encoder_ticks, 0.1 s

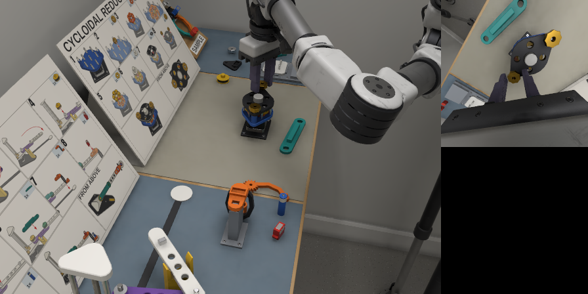R joints -72 95 75 125 77 99 155, 614 59 97, -1 0 -100, 50 87 0, 32. Torso joints 586. Camera 399 1013 697, 24 -74 -63, -95 -32 2
1229,3129,2906,3474,2925,3175,3811,32,586

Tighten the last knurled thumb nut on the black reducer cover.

1222,3152,2918,3474,2913,3151,3561,32,586
